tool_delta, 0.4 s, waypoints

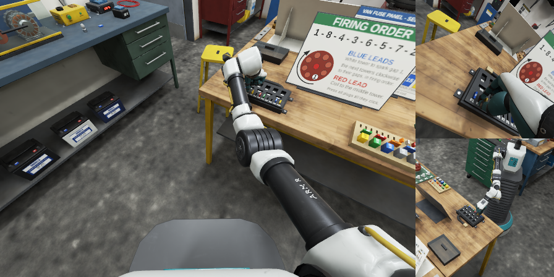R 193 471 631, 3 100 5, 54 -6 84, 0, tips 15 38 124, 16 56 126, 6 44 75, -10 40 66, -21 39 60. Base. Camera 530, 0 81 59, 100 0 0

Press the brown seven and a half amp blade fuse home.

R500504498501500500501t500500500i500498499m500499499r500500500l500500500 B500500500
